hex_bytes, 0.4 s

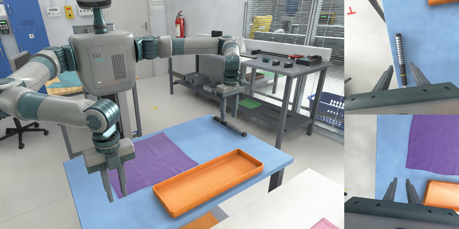R -187 500 521, 0 100 0, 87 0 49, 30. L 250 505 1014, 0 100 0, -86 0 -51, 60. Base. Camera 562, -2 43 90, 100 5 0

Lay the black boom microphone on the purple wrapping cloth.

800800800800800800C458078089637FC7FF81C946800800800
